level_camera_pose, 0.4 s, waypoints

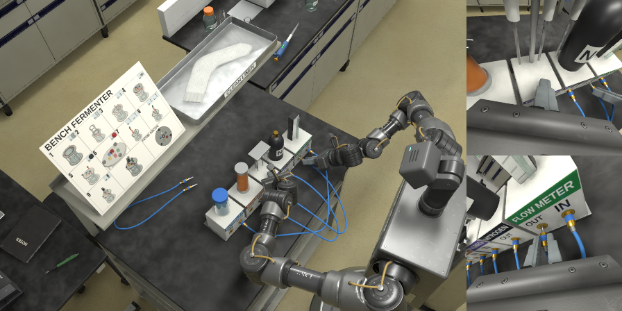R 199 1601 1039, -74 60 31, 61 40 69, 13. L 43 1529 935, -25 61 75, 95 -1 32, 0. Base. Camera 1659, -6 83 56, 100 7 0
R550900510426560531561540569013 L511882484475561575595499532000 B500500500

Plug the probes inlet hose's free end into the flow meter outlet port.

R544901515425559530560541569000 L510886484475564573595499532000
